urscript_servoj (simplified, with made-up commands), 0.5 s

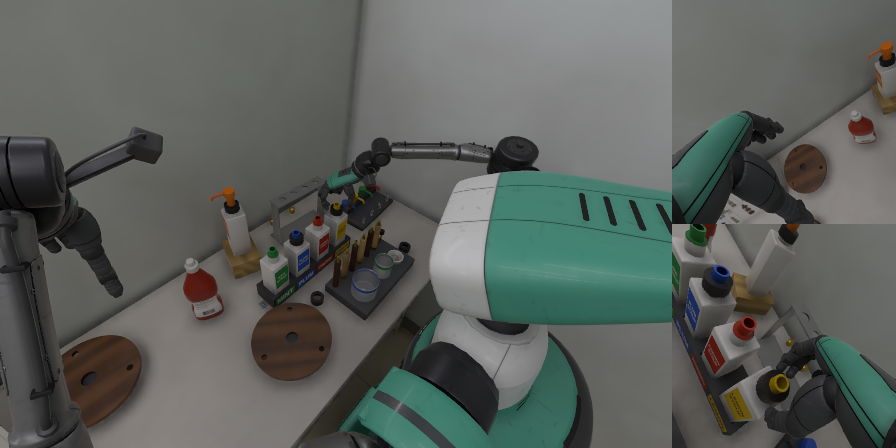R joints 128 64 -118 106 96 -49 7, 550 -222 184, -1 -1 -100, 84 55 -1, 46, tips 15 16 124, 24 78 126, 6 77 125, -10 40 66, -21 39 59. L joints 108 58 -40 91 75 -114 23, 481 352 472, 0 -1 -100, -100 0 0, 96, tips 15 12 123, 21 -106 124, 4 -106 125, -13 -107 122, -28 -104 102. Torso joints 210. Base. Camera 97 348 800, 45 -57 -69, -74 -67 7
right: servoj([2.2304, 1.1121, -2.0555, 1.8497, 1.6814, -0.8505, 0.1278])
right: rq_move(132)
right: set_thumb([0.015, 0.016, 0.124])
right: set_index([0.024, 0.078, 0.126])
right: set_middle([0.006, 0.077, 0.125])
right: set_ring([-0.010, 0.040, 0.066])
right: set_little([-0.021, 0.039, 0.059])
left: servoj([1.8832, 1.0204, -0.7043, 1.5904, 1.3089, -1.9897, 0.4073])
left: rq_move(0)
left: set_thumb([0.015, 0.012, 0.123])
left: set_index([0.021, -0.106, 0.124])
left: set_middle([0.004, -0.106, 0.125])
left: set_ring([-0.013, -0.107, 0.122])
left: set_little([-0.028, -0.104, 0.102])
set_torso([0.210])
set_base([0.000, 0.000, 0.0000])

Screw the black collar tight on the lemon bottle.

right: servoj([1.9474, 0.9616, -1.7588, 1.4282, 2.2489, -1.2420, -1.0877])
right: rq_move(131)
right: set_little([-0.021, 0.039, 0.060])
left: servoj([1.9020, 1.0230, -0.7184, 1.5860, 1.3163, -1.9892, 0.4079])
set_torso([0.207])
set_base([0.000, 0.000, 0.0001])
